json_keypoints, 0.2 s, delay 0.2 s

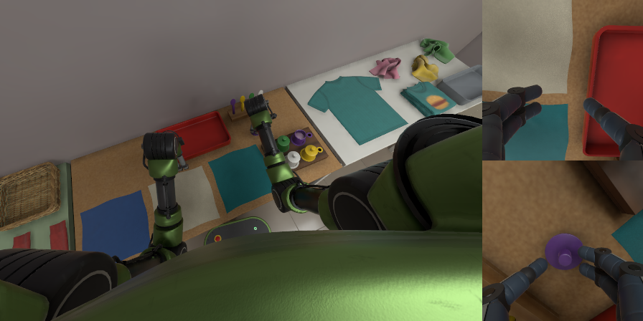R 590 -223 46, 0 0 -100, -86 50 0, 37, tips 0 -27 145, 12 27 147, -12 27 147. L 444 140 152, 0 0 -100, 100 9 0, 50, tips 0 34 146, 12 -33 146, -12 -33 146. Base. Camera 92 -15 795, 40 -10 -91, -25 -97 0
{"right": {"points": [589.9, -222.8, 165.5, 614.3, -237.4, 45.6, 565.4, -208.9, 45.5], "thumb": [0.0, -26.9, 145.0], "index": [11.5, 26.6, 146.7], "middle": [-11.5, 27.0, 146.6]}, "left": {"points": [443.4, 140.0, 272.4, 478.3, 142.9, 152.5, 408.8, 136.5, 152.4], "thumb": [0.0, 34.0, 145.7], "index": [11.5, -32.9, 146.4], "middle": [-11.5, -32.9, 146.4]}, "base": [0.0, 0.0, 0.000]}

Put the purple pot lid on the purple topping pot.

{"right": {"points": [590.3, -222.6, 152.5, 614.6, -236.9, 32.6, 566.6, -209.0, 32.4], "thumb": [0.0, -26.9, 146.0], "index": [11.5, 24.8, 146.5], "middle": [-11.5, 25.9, 146.3]}, "left": {"points": [443.5, 140.0, 272.4, 478.6, 142.9, 152.5, 408.7, 136.5, 152.4], "index": [11.5, -33.2, 146.5], "middle": [-11.5, -33.1, 146.4]}, "base": [0.1, 0.1, 0.000]}
